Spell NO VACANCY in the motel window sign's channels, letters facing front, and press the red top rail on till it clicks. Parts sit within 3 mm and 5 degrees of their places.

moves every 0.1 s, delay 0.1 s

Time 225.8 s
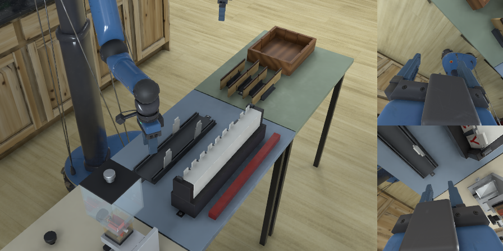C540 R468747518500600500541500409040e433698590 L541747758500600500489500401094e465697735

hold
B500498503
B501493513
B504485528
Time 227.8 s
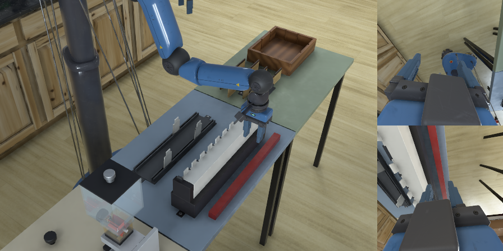C540 R554747532500600500582500443040e488698576 L495747776500600500541500409094e441697717

hold
hold
R500511500
R499523502
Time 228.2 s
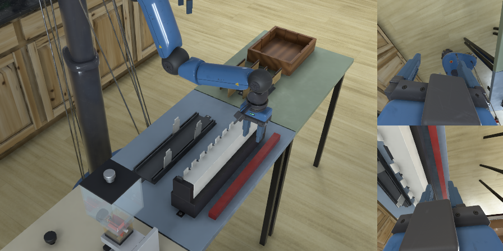C540 R554747532500600500582500443040e488698576 L495747776500600500541500409094e441697717

R499536503
R500545503
R500550501
R500549500
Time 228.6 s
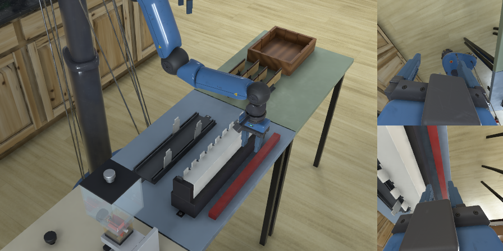C540 R554762533499600500582501443040e488699576 L495747776500600500541500409094e441697717

R500544499
R500537500
R500524500
R500512500
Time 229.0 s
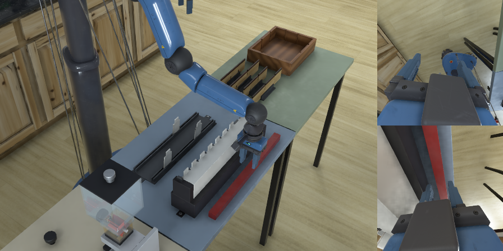C540 R554782533499600500582501443040e491697574 L495747776500600500541500409094e441697717

R500504500
hold
hold
hold
